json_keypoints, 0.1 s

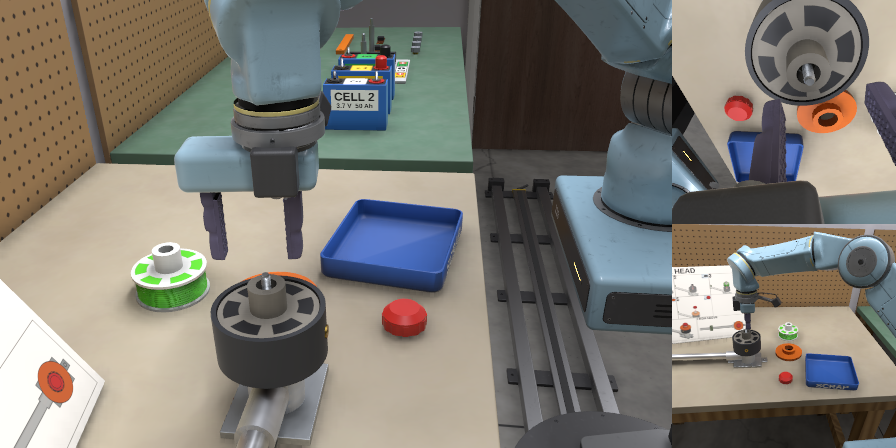R 498 463 167, 0 1 -100, 99 11 0, 51. Camera 382 917 426, 14 -87 -46, -99 -14 -3
{"arm": {"points": [497.8, 461.5, 286.9, 462.9, 458.9, 166.9, 532.9, 466.7, 167.0]}}

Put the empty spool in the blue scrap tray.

{"arm": {"points": [497.0, 466.5, 268.1, 461.6, 464.0, 148.2, 531.7, 471.8, 148.1]}}
